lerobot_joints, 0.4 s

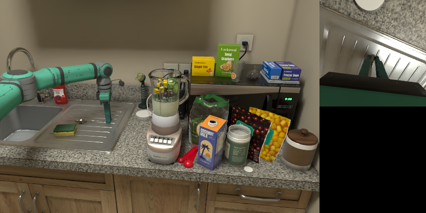R joints -20 89 96 55 -92 -85 41, 820 -74 10, 0 0 -100, -97 -23 0, 20. Camera -260 -495 618, 90 12 -43, 13 -99 -1
{"j1.pos": -20.2, "j2.pos": 88.9, "j3.pos": 95.8, "j4.pos": 55.2, "j5.pos": -92.5, "j6.pos": -84.6, "j7.pos": 41.5, "grip.pos": 15}

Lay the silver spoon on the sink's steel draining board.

{"j1.pos": -20.2, "j2.pos": 89.2, "j3.pos": 95.6, "j4.pos": 55.3, "j5.pos": -92.5, "j6.pos": -84.9, "j7.pos": 41.5, "grip.pos": 25}
